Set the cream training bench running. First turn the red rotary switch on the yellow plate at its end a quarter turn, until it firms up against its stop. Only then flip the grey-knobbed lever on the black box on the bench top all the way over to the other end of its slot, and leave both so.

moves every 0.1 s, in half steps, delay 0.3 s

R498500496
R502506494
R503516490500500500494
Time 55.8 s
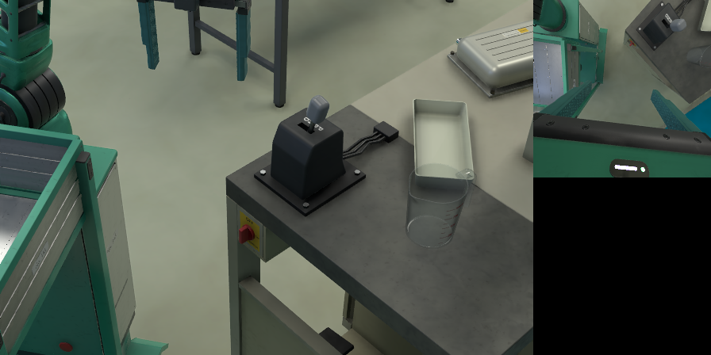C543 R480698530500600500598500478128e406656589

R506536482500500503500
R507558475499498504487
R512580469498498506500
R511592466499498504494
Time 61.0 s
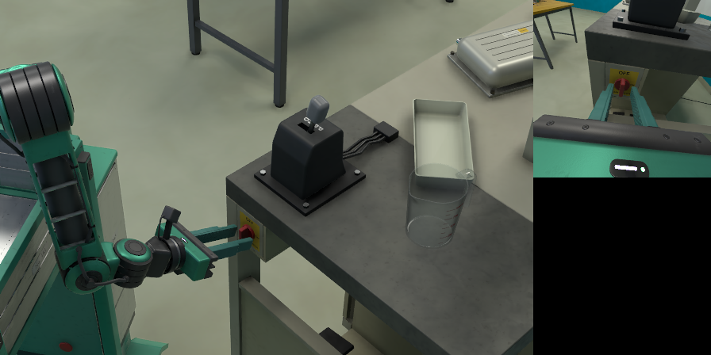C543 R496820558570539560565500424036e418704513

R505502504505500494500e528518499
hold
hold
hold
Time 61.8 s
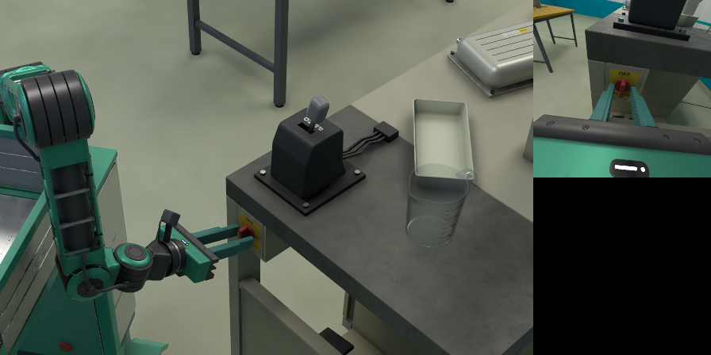C543 R497821559571536561565500424019e425707514

R501500498501500498497
R501500498501500498504
hold
hold
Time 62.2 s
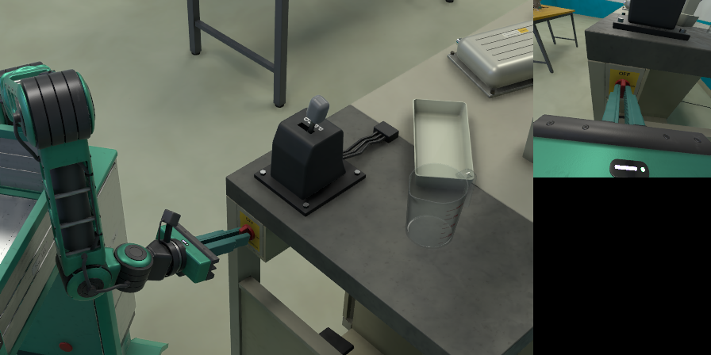C543 R497821559570536561566500425010e425707514

hold
hold
hold
R501500498511506509500
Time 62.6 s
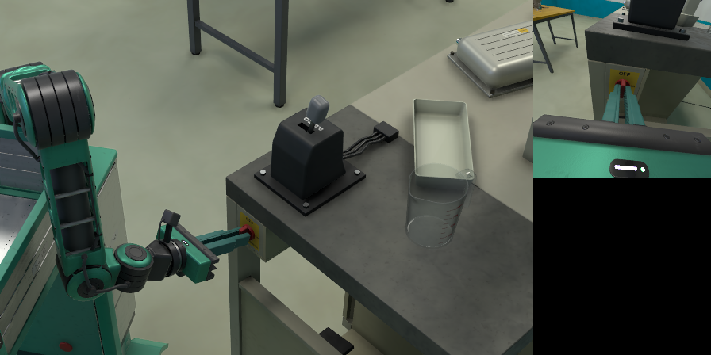C543 R497821559570536561566500425010e425707514

R501500498524512518500
R501500498535520530500
R501500498545526537500
R502500497548528542504
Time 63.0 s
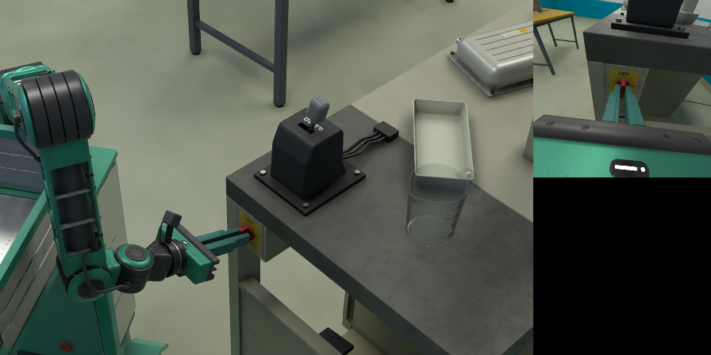C543 R497821559570536562565505424010e426708514

R502500497550528544500
R502500497548528542500
R502500497551530542500
R502498497551530542490e515496509
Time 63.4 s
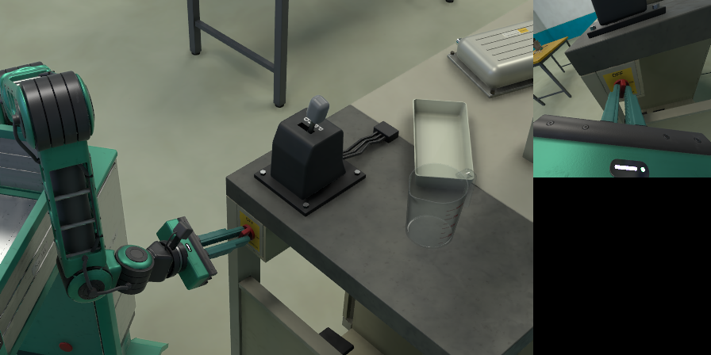C543 R496821559569536563544549424012e425708514

R502498497549532541500e514494511
R504498495548532542500e510490510
R504498495548530542500e504490508
R502500494542528537500
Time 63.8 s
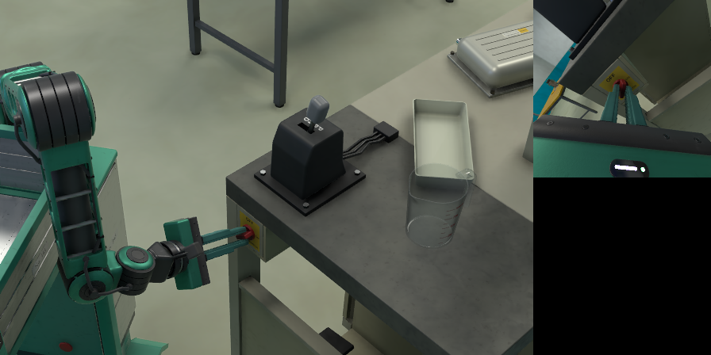C543 R496821559569535563512581442013e426708514

R502500494535526533500
R502498494525520527500
R501500493515516519500
R501500493507512513500
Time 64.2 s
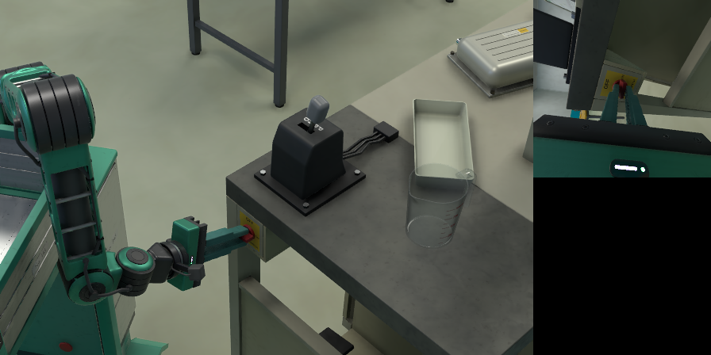C543 R496821560569534563484593467014e425709513

R501500493502508507500
hold
hold
R501500493502504504500
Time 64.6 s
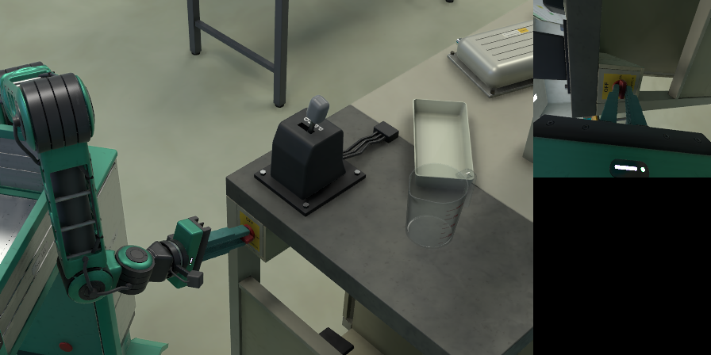C543 R497821560570535563474594477014e425709513

R501500493500502503510e520492513
Re522492514
R501500493499502502500
hold
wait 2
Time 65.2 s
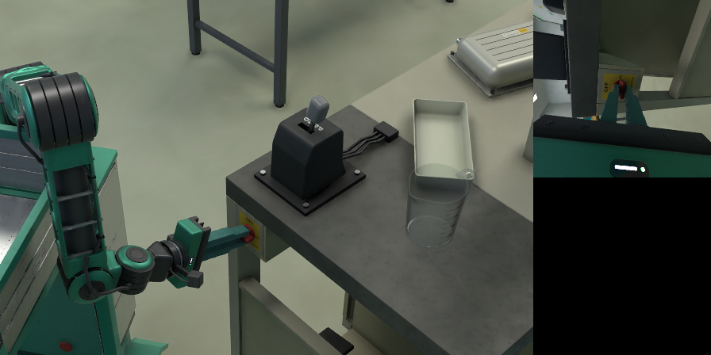C543 R497821560570535563474594477019e427709514

hold
hold
R496496495498500503500
R492494491495500506504
R484492485490500513500
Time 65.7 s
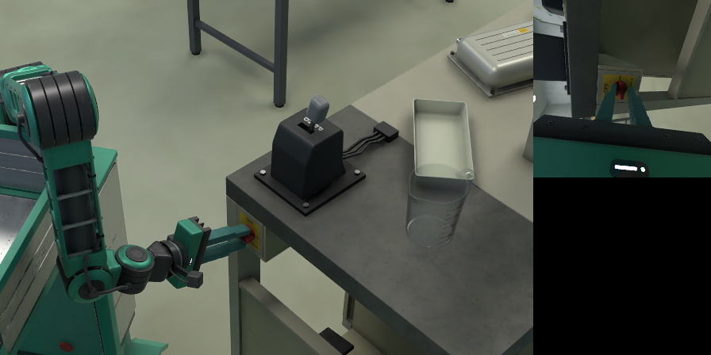C543 R497821559570536562473593477024e427708514

R478488480485500519509
R473480476480498520500
R474470475477496517517
R480456480477490507500
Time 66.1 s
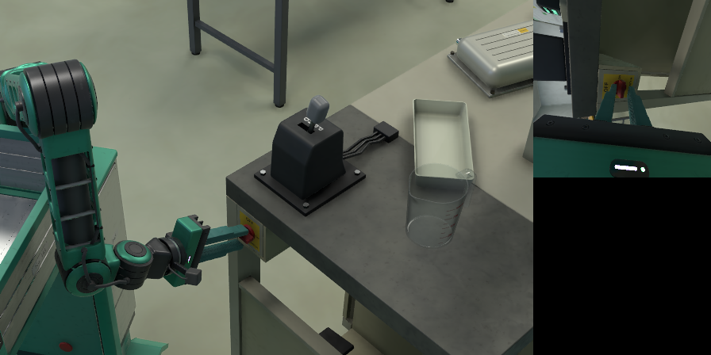C543 R494819557568543560467590472024e426699521

R485442486478484498508
R489432489479478488500
R493426492481476482509
R498420493482474478500
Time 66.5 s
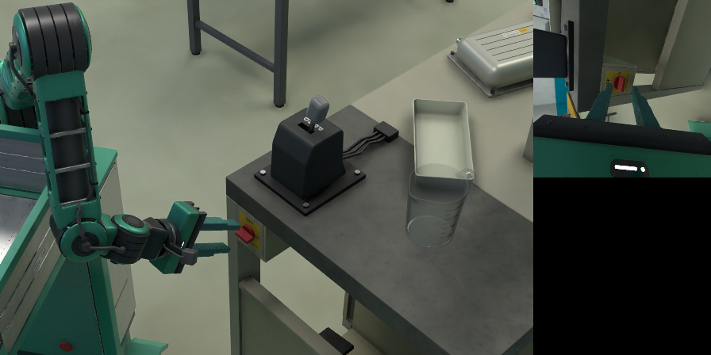C543 R490814553561557555461582459041e424686532

R499420494482474478504
R510422497482474481500
R521420499480474480500
R537420501482474478500
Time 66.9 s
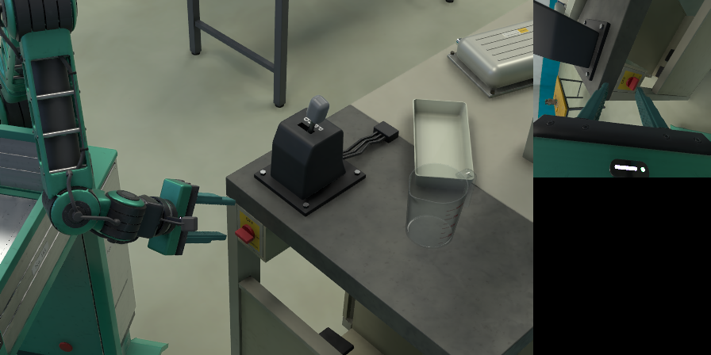C543 R488799552559559556478578441058e418677542

R546424500483474479500
R554422502483474479500
R556422503482474478500e500482536
R556422503482476478500e500484533
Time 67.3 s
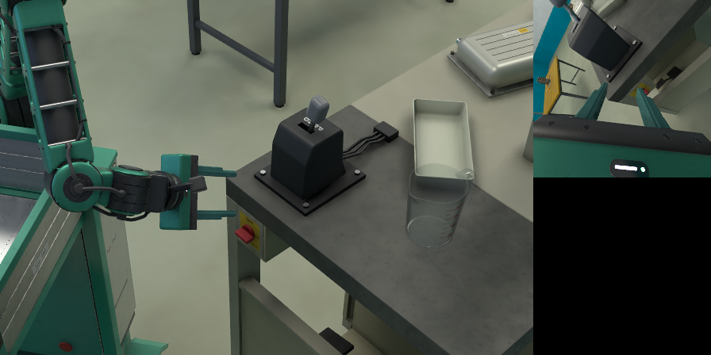C543 R492782552557558558501570429062e415671550

R556422503482476478500e504486531
R558424504482476478500e509490527
R559422503482474478500e504492518
R556426506482476478500e500494513
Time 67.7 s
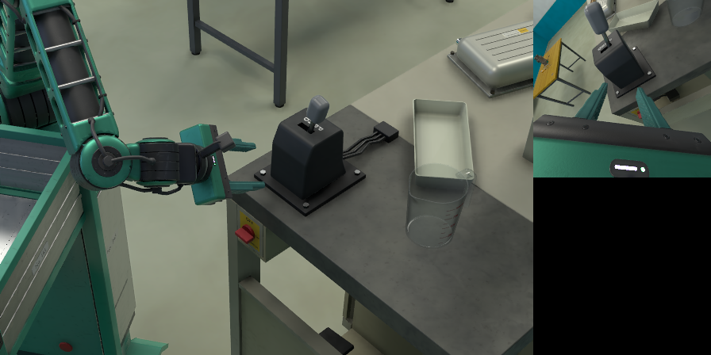C543 R503766553554558561525558423062e415669554

R557428508482476478500e503494512
R551440516485478481500e503494512
R544454519487482485500e503494515
R531468519490486487500
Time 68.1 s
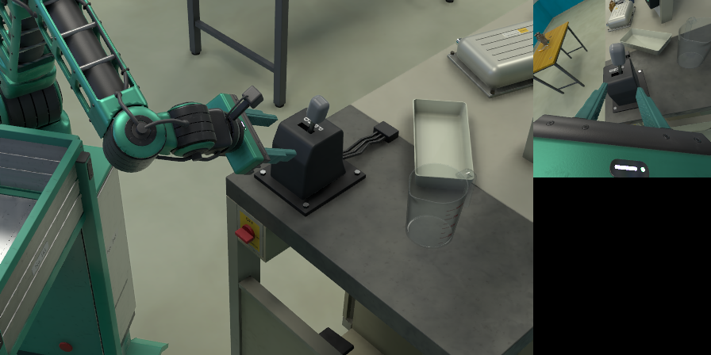C543 R517749555551559563550539423062e417669554

R521480516493492492500
R509490507498496496500
hold
hold
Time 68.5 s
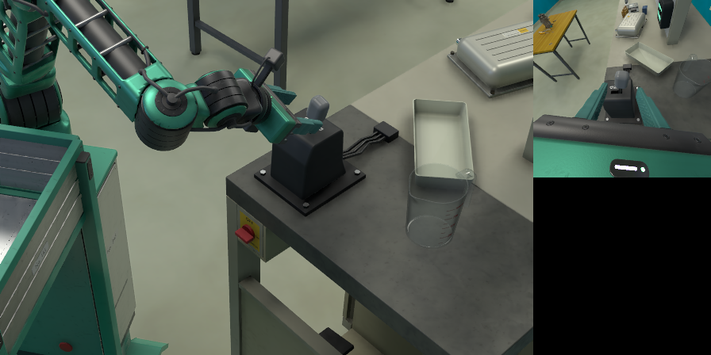C543 R524741559549560563562528426062e418670553

hold
R504504501
R508510506
R517518518
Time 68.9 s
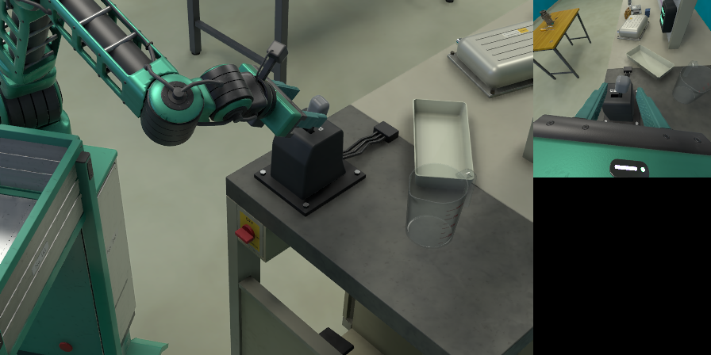C543 R525740560549559564564526427062e418670554

R523524526
R527530531
R526530528
R520522520
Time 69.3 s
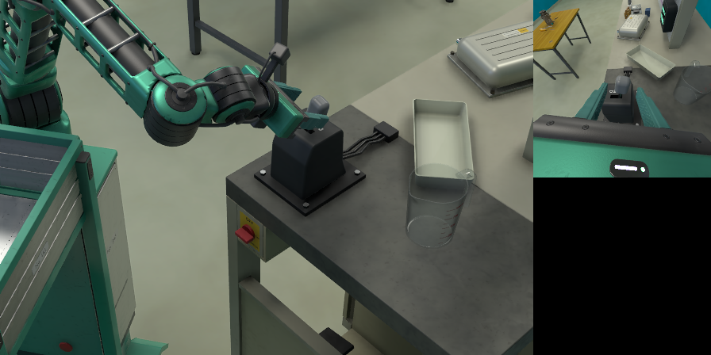C543 R527742562549559564563526427062e419670554

R511512511
R506504502
R503500500
hold
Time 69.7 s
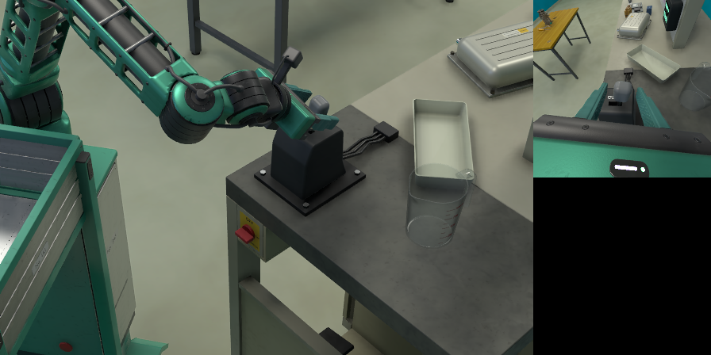C543 R532748569549559564564526427062e423670556

R500498497500500500460
hold
hold
hold
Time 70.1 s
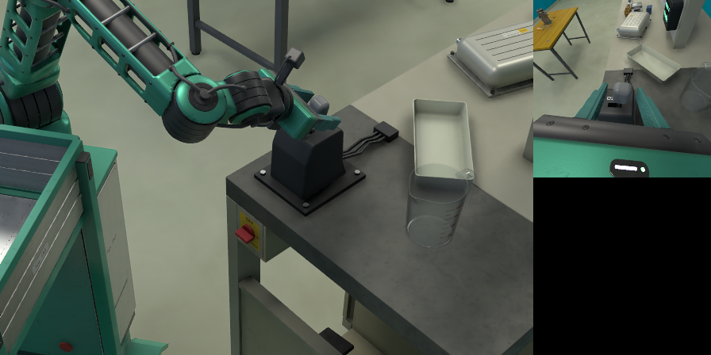C543 R533749569549559564563526427062e423670557

hold
hold
hold
hold
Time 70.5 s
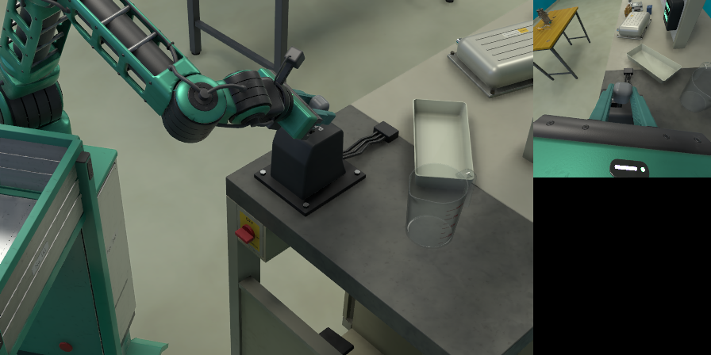C543 R533749569549559564564526427035e423670557

R496498502494500495500
R492496507489500489500
R485494516479500481500
R480494522470500474500
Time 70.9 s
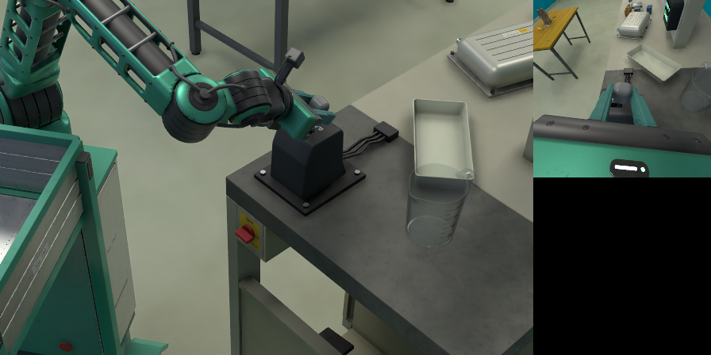C543 R533749569549559564564526427035e423670557

R476494527465502470500
R479498524470502474500
R479500524471502475500
R478502526468502473500
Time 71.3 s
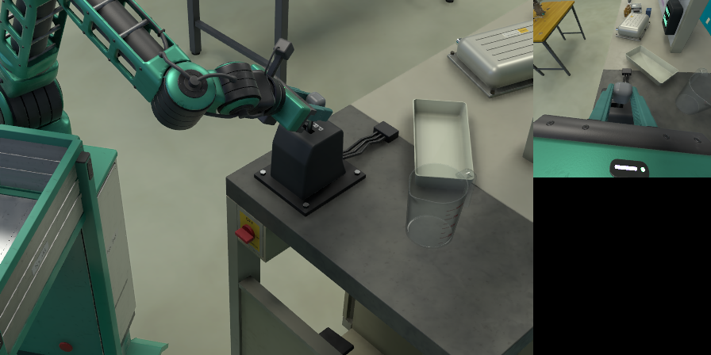C543 R531748572554561558566512426035e418665565

R480504522472502478500
R482504519476502482500
R485504516479502484500
R490504510486500489500
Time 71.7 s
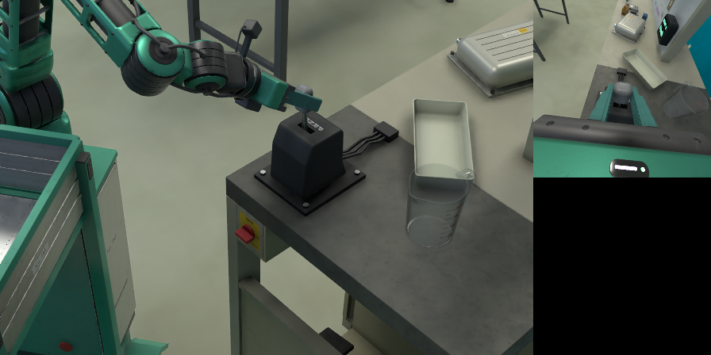C543 R526748576565561545565485426035e407658581

R494502505
hold
hold
R496500502495500496500
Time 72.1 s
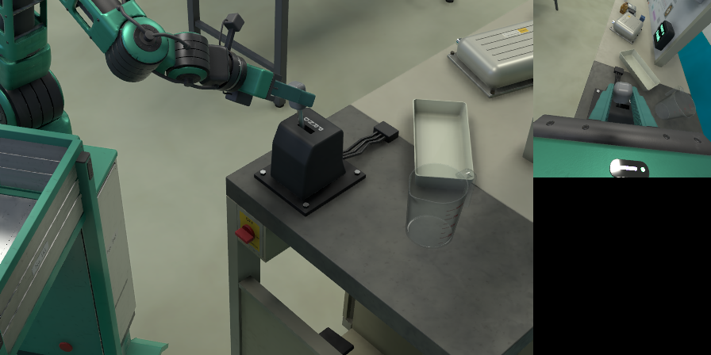C543 R525749579570559540564473428035e403657586

R498500499498500499533
hold
hold
hold
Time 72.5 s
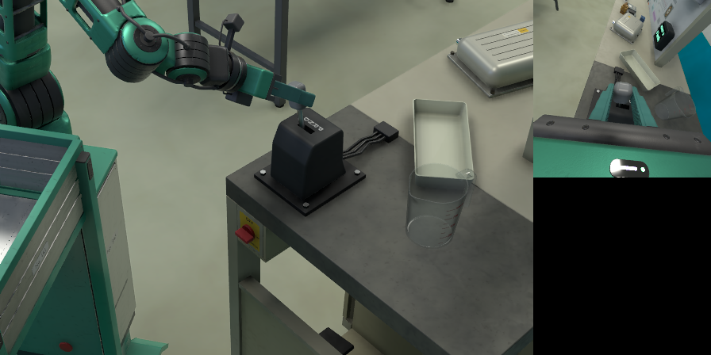C543 R525749579570559540564473428035e404657586

hold
hold
R500498497
R492492494
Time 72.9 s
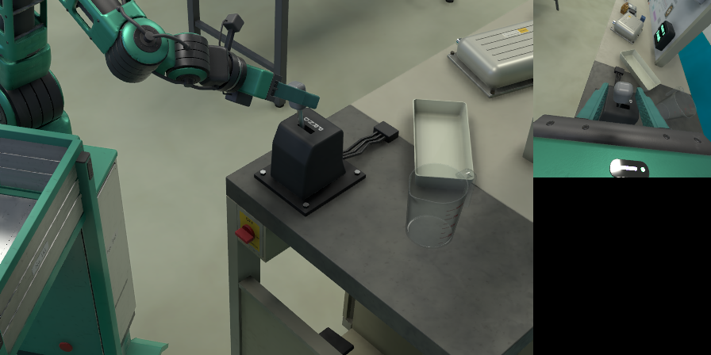C543 R524749579570559540564473428068e403657586

R481484488
R463468479
R448456470
R440448463
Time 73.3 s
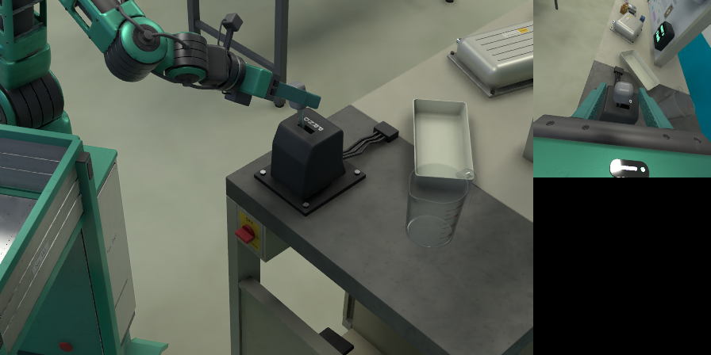C543 R524748578571559539563472428068e403656586

R443452466
R455462473
R472476484
R487488490
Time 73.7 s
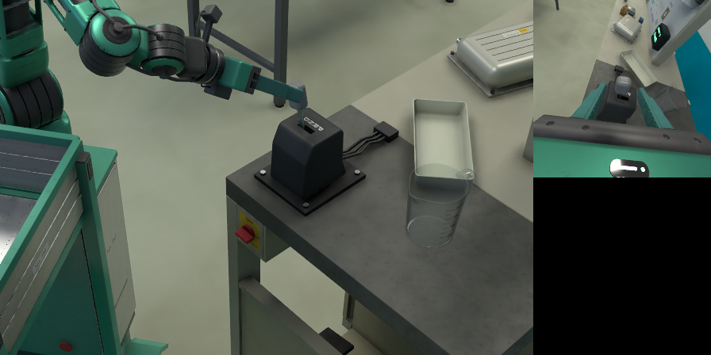C543 R513739572571559539563472428068e396655591

hold
hold
hold
hold
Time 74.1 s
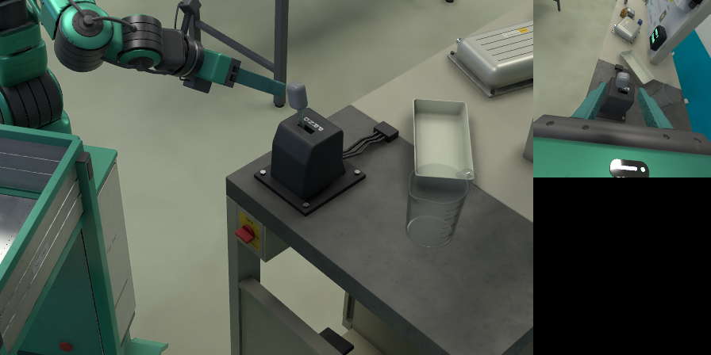C543 R508735569571559539563472428068e394655593

hold
hold
hold
hold
